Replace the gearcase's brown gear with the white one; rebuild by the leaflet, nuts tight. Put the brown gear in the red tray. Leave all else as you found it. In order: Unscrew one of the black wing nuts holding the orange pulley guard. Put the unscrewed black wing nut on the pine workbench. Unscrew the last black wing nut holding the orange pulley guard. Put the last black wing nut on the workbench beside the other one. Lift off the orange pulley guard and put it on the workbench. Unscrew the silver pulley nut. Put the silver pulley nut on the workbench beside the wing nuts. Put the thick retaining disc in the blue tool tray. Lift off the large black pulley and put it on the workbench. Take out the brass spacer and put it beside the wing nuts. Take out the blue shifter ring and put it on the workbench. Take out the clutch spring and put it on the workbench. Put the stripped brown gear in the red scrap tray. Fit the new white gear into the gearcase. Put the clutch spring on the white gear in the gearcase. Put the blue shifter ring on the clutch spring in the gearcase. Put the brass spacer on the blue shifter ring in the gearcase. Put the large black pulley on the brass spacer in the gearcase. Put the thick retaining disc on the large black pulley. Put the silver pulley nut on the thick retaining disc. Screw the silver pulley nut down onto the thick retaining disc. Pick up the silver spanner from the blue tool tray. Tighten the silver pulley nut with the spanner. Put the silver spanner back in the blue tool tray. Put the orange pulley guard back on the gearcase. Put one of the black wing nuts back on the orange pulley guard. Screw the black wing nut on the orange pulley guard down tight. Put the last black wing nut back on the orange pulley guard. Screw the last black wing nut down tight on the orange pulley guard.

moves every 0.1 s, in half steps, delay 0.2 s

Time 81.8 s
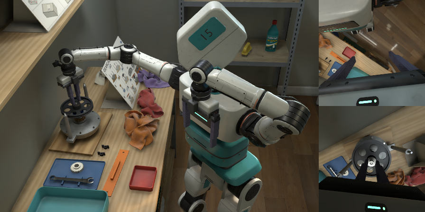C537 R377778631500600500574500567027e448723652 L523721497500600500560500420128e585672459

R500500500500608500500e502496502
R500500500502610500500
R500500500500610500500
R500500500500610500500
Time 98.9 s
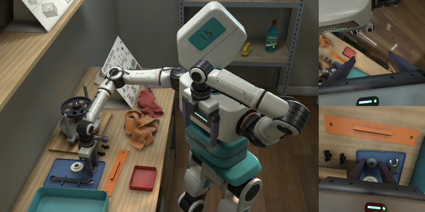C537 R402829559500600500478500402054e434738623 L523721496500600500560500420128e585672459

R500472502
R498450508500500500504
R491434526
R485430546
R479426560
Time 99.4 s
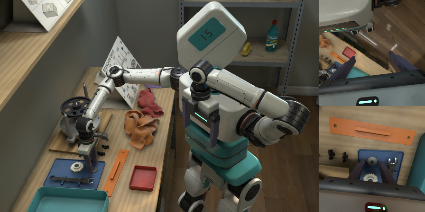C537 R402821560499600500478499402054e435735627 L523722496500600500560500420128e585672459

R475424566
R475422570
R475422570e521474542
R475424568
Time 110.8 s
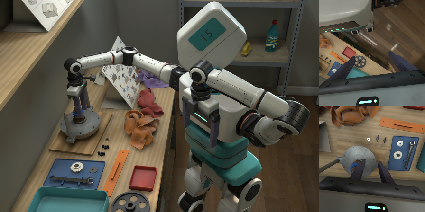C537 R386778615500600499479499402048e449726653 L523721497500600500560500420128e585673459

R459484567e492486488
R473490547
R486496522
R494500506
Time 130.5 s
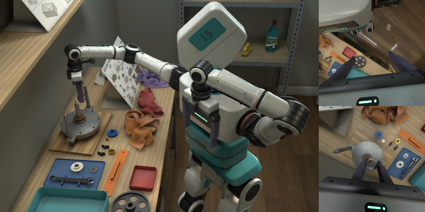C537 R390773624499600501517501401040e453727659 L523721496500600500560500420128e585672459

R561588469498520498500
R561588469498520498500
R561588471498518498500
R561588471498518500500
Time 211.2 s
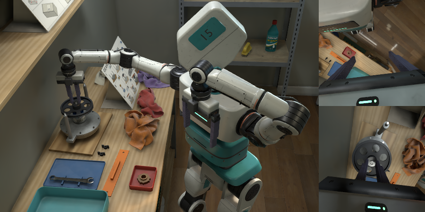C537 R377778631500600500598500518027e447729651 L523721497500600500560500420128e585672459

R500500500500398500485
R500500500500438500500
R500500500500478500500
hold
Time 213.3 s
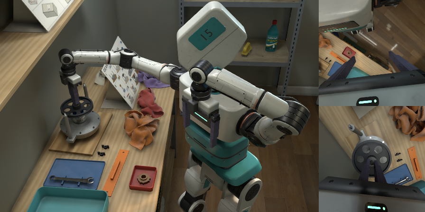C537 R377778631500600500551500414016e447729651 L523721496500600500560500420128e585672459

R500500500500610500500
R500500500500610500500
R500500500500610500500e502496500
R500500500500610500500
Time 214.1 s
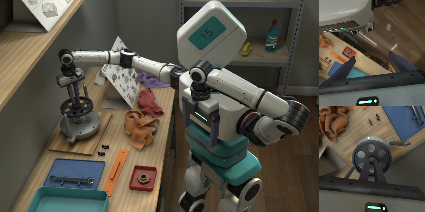C537 R377779631500600500409500458016e447730651 L523722496500600500560500420128e585672458

R500500500500562500500
R500500500500522500500
hold
hold
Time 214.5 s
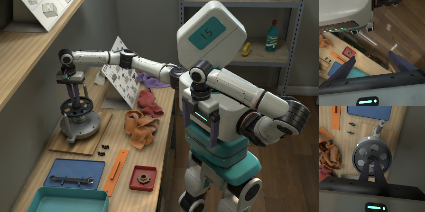C537 R377779631500600500401500516017e447730651 L523722497500600500560500420128e585672458

hold
R500500500500492500500
R500500500500452500500
R500500500500412500500e502494504 Le500502500
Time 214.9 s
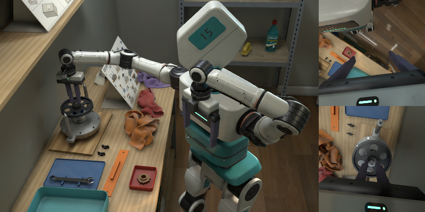C537 R377779631500600500401500515027e447730651 L523721497500600500560500420128e585672458

R500500500500394500500
R500500500500390500500
R500500500500390500500
R500500500500390500500
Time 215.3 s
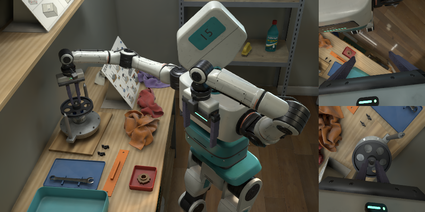C537 R377779631500600500417500444027e447729651 L523721496500600500560500420128e585672458

R500500500500390500500
R500500500500390500500
R500500500500392500500
R500500500500392500500e500492500 Le500502500
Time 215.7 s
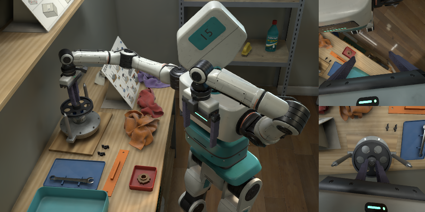C537 R377779631500600500487500401027e447730651 L523721497500600500560500420128e585672458

R500500500500390500500
R500500502500390500500
R500500502500390500500
R500500500500390500500
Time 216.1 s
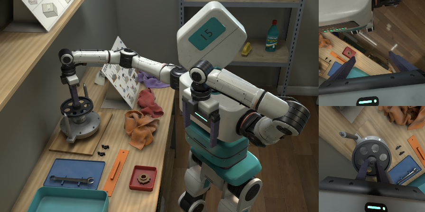C537 R377779631500600500565500424027e447729651 L523721496500600500560500420128e585672458

R500500500500390500500
R500500500500390500500
R500500500500390502500
R500500500500390502500e502496502
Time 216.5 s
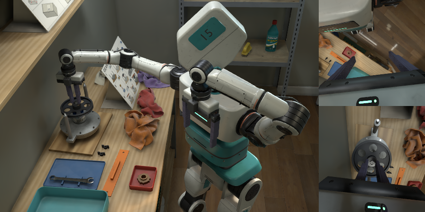C537 R377779631501600500600499497027e447729651 L523721496500600500560500420128e585672458

R500500500500392500500
R500500500500398500485
R500500500500436500500
hold
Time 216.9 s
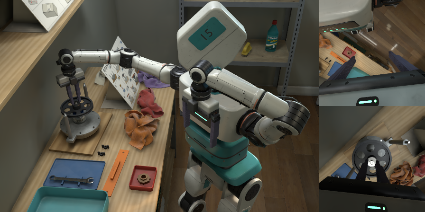C537 R377779631500600500571500571027e447729651 L523722496500600500560500420128e585672458

hold
R500500500500500500500
hold
R500500500500500500495
hold
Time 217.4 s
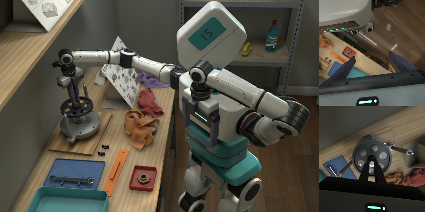C537 R377779631500600500563500577016e447729651 L523722496500600500560500420128e585672458

hold
R500500500500546500500
R500500500500594500500
R500500500500610500500
R500500500500610500500e502496500
R500500500500608500500
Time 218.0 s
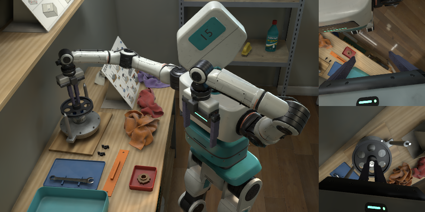C537 R377779631500600500591500542016e447729651 L523721497500600500560500420128e585672458

R500500500500608500500
R500500500500610500500
R500500500500610500500
R500500500500610498500
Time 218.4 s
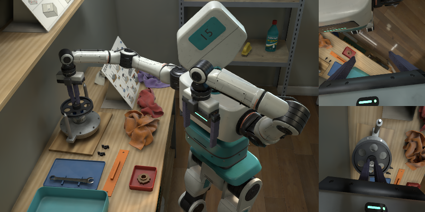C537 R377779631500600500592500461016e447729651 L523722497500600500560500420128e585672458

R500500500500610498500e500494498 Le500500502
R500500500500610500500
R500500500500610500500
R500500500500610500500
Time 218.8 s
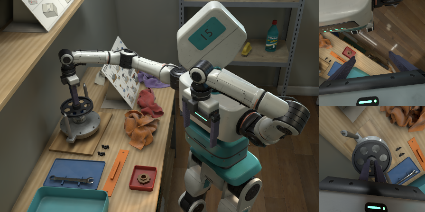C537 R377779631500600500532500405016e447729651 L523722496500600500560500420128e585672459

R500500500500610500500
R500500500500610500500
R500500500500610500500
R500500500500610500500
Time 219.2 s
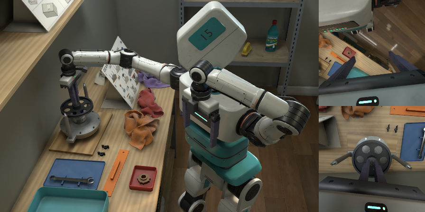C537 R377779630500600500451500413016e447730651 L523721496500600500560500420128e585672459

R500500500500610500500e504496500
R500500500500608500500
R500500502500602500511
R500500502500564500500
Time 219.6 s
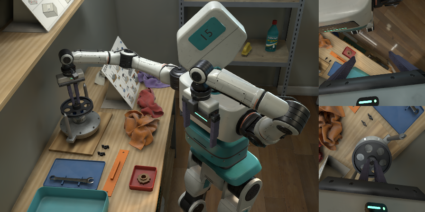C537 R377779630500600500402500478016e447729651 L523721497500600500560500420128e585672459

R500500500500522500500
hold
R500500500500492500500
R500500500500452500500
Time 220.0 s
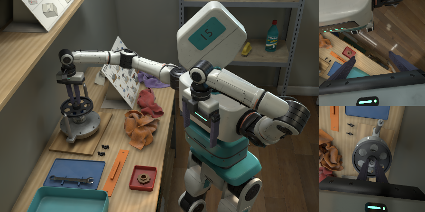C537 R377779631500600500401500517027e447730651 L523722497500600500560500420128e585672459

R500500500500412500500
R500500500500394500500
R500500500500390500500
R500500500500390500500e502496500
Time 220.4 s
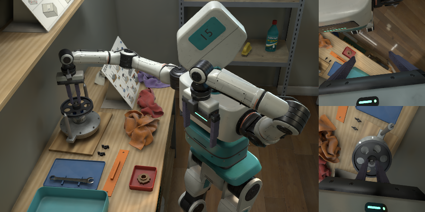C537 R377779631500600500404500472027e447730651 L523722496500600500560500420128e585672459

R500500500500390500500
R500500500500390500500
R500502500500390500500
R500500500500390500500
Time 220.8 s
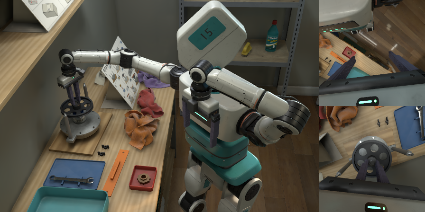C537 R377779631500600500457500410027e447729651 L523721497500600500560500420128e585672458

R500500500500390500500
R500500500500390500500e500494500 Le500502500
R500500500500392500500
R500498500500392500500
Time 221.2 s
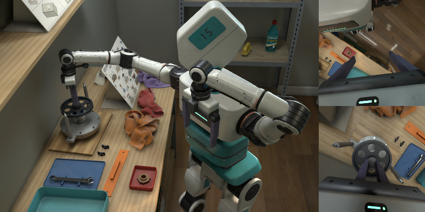C537 R377779631500600500538500408027e447729651 L523722497500600500560500420128e585672458

R500500500500390500500
R500500500500390502500
R500500500500390502500
R500500500502390500500
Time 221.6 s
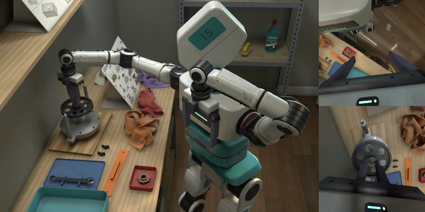C537 R377779631501600500594499466027e447729651 L523721496500600500560500420128e585672458

R500500500502390500500
R500500500500390500500e502494502 Le500502500
R500500500500398500485
R500500502500438500500
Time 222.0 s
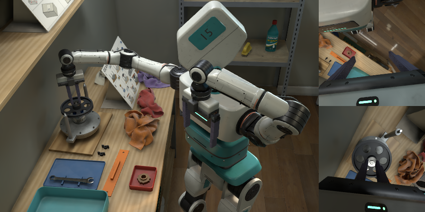C537 R377779631500600501588499548027e447729651 L523722496500600500560500420128e585672458

R500500500500478500500
hold
hold
hold
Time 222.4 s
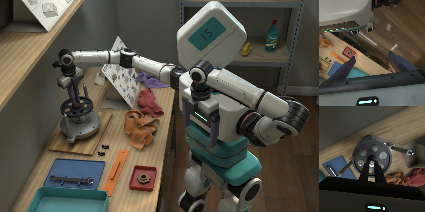C537 R377779631500600501563500578016e447729651 L523721496500600500560500420128e585672458

R500500500500548500495
R500500500500594500500
R500500500500608500500
R500500500500610500500
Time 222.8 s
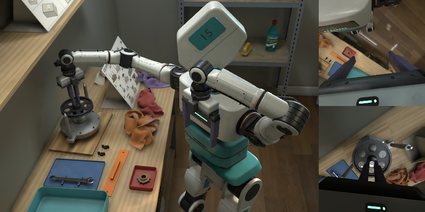C537 R377779631500600500586500551016e447729651 L523721497500600500560500420128e585672458

R500500500500610500500
R500500500500610500500e502494502 Le500500502
R500500500500610500500
R500500500500610500500
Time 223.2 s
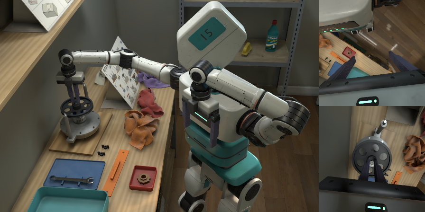C537 R377779631500600500595500470016e447729651 L523722496500600500560500420128e585672459

R500500500500608500500
R500500500500608500500
R500500500500610500500
R500500500500610500500
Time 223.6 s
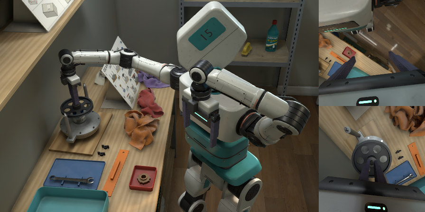C537 R377779631500600500542500409016e447729651 L523721497500600500560500420128e585672459

R500500500500610500500
R500500500500610500500
R500500500500610500500e502496500
R500500500500610500500
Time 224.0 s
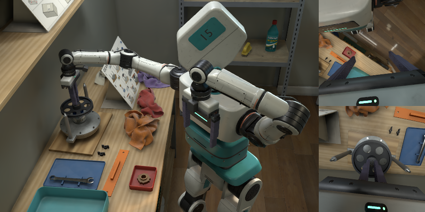C537 R377779631500600500461500408016e447730651 L523721497500600500560500420128e585672459

R500500500500610500500
R500500500500610500500
R500500500500610500500
R500500500500602500511
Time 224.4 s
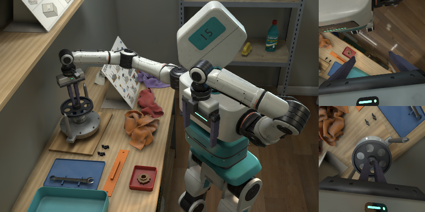C537 R377779631500600500405500468016e447730651 L523722497500600500560500420128e585672459

R500500500500562500500
R500500500500522500500
hold
R500500500500492500500
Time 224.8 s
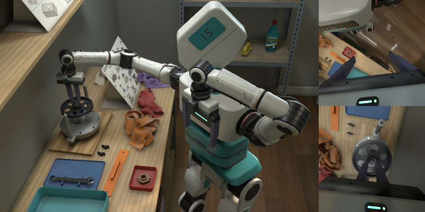C537 R377779631500600500401500517027e447730651 L523722497500600500560500420128e585672459

R500500500500452500500e502492502 Le500502500
R500500500500410500500
R500498500500394500500
R500500500500392500500
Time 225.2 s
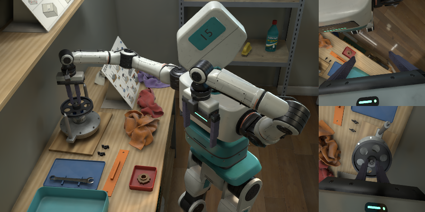C537 R377779631500600500402500482027e447729651 L523722496500600500560500420128e585672459

R500500500500390500500
R500500502500390500500
R500500502500390500500
R500500500500390500500
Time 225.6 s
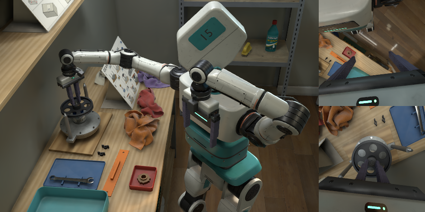C537 R377779631500600500447499415027e447730651 L523721496500600500560500420128e585672459

R500500500502390500500e500494498
R500500500502390500500
R500500500500390500500
R500502500500392500500
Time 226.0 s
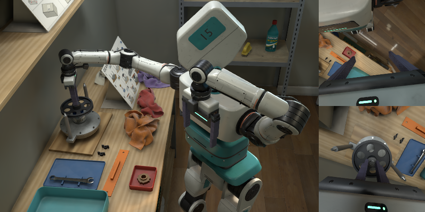C537 R377779631500600500528500404027e447729651 L523721497500600500560500420128e585672458

R500500500500392500500
R500500500500390500500
R500500500500390500500
R500500500500390500500
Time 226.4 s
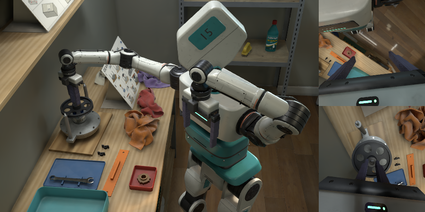C537 R377779631500600500590500457027e447729651 L523722496500600500560500420128e585672458

R500500500500390500500e502494502 Le500502500
R500500500500390500500
R500498500500390500500
R500500500500398500485
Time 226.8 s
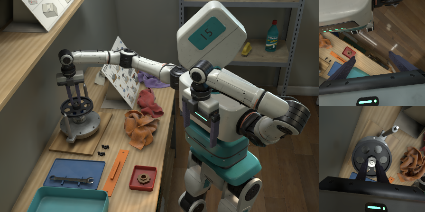C537 R377779631500600500592500538027e447729651 L523722496500600500560500420128e585672458

R500502500500438500500
R500500500500478500500
hold
hold
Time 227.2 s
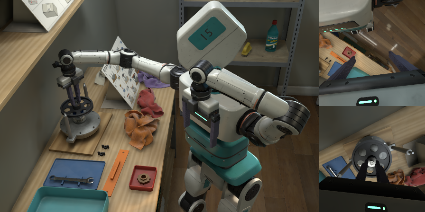C537 R377779631500600501563499577027e447729651 L523721497500600500560500420128e585672458

hold
hold
R500500500500500502495
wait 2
R500500500500548500500
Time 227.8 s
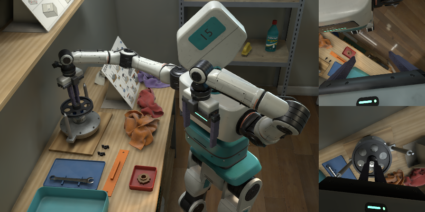C537 R377779631500600500563500577016e447729651 L523722496500600500560500420128e585672458

R500500500500594500500
R500500500500608500500
R500500500500610500500e500496500 Le500502500
R500500500500610500500
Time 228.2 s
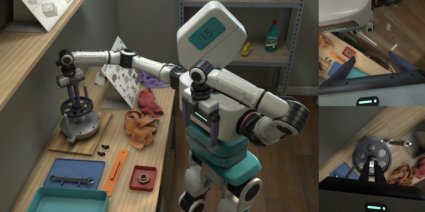C537 R377779630500600500591500542016e447730651 L523722497500600500560500420128e585672458

R500500500500610500500
R500500500500610500500
R500500500500610500500
R500500500500608500500
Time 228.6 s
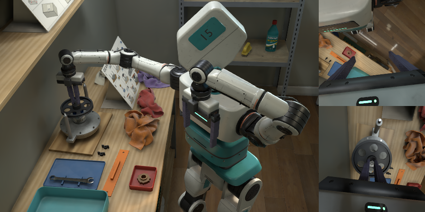C537 R377779630500600500592500460016e447729651 L523721497500600500560500420128e585672458

R500500500500608500500
R500500500500610500500e502494502 Le502500500
R500500500500610500500
R500500500500610500500
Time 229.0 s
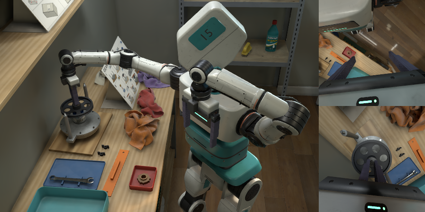C537 R377779631500600500532500405016e447729651 L523722496500600500560500420128e585672459

R500500500500610500500
R500500500500610500500
R500500500500610500500
R500500500500610500500
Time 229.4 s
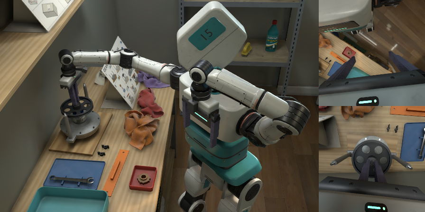C537 R377779631500600500451500413016e447730651 L523722497500600500560500420128e585672459

R500500500500610500500
R500500500500610500500e502498500
R500500500500602500511
R500500500500562500500
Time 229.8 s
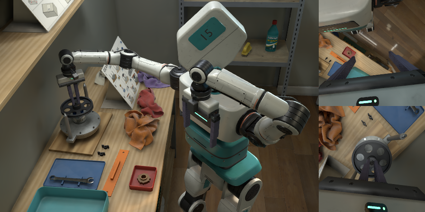C537 R377779631500600500402500478016e447730651 L523721497500600500560500420128e585672459

R500500500500522500500
hold
R500500500500492500500
R500500500500452500500
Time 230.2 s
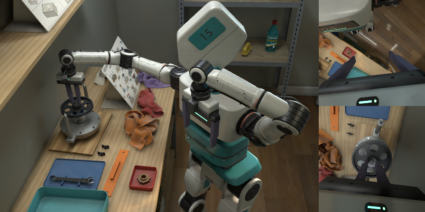C537 R377779631500600500401500517027e447730651 L523722496500600500560500420128e585672459

R500500500500412500500
R500500500500394500500
R500500500500390500500e502494502 Le500502500
R500500500500390500500
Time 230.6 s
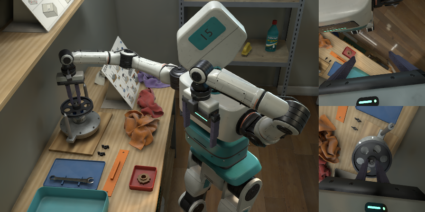C537 R377779631500600500404500472027e447730651 L523722496500600500560500420128e585672458

R500498502500390500500
R500500500500390500500
R500500500500390500500
R500500500500390500500
